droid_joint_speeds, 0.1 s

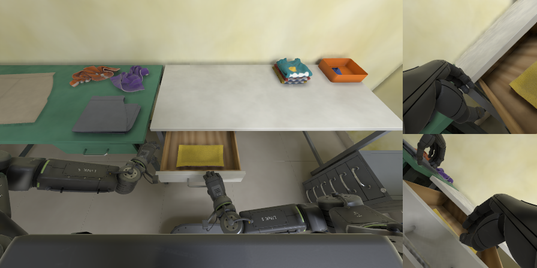R joints 26 37 -102 116 -59 -74 100, 332 -22 791, 58 20 -79, 75 26 61, 7, tips 12 29 104, 17 49 105, 4 49 105, -11 50 102, -23 51 92. L joints 67 58 -124 121 -30 -61 116, 442 197 820, 41 -7 -91, -90 15 -42, 34, tips 12 -16 105, 17 -63 105, 3 -62 105, -10 -63 102, -24 -65 92. Torso joints 749. Base. Head 0 54. Camera 125 0 1409, 58 0 -81, 0 -100 0

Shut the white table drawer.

[-0.41, -0.26, 0.31, -0.53, -0.47, 0.08, 0.21, 0.91, 0.000, 0.000, 0.000, 0.000, 0.000, 0.000, 0.000, 0.000, 0.000, 0.000, 0.000, 0.000, 0.000, 0.000, 0.000, -0.30, 0.19, 0.26, 0.03, -0.21, 0.16, -0.09, 0.58, 0.000, 0.000, 0.000, 0.000, 0.000, 0.000, 0.000, 0.000, 0.000, 0.000, 0.000, 0.000, 0.000, 0.000, 0.000, 0.006, 0.000, 0.000, 0.00, 0.00, 0.00]
